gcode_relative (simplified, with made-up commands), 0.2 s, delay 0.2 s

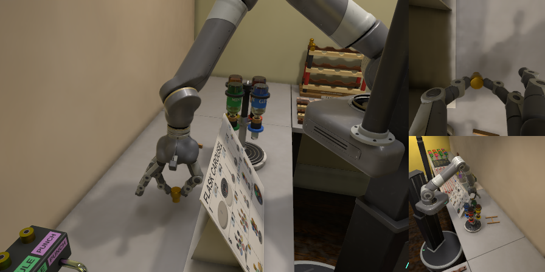R 222 516 96, 2 4 -100, 50 86 4, 24, tips 0 -25 175, 30 98 175, 0 22 177, -30 96 176. Base. Camera -481 759 660, 80 -37 -47, -40 -91 3

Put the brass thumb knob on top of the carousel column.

G91 G1 X26.3 Y-17.9 Z46.3 A-0.1 B-0.1 C0.5 S9.4
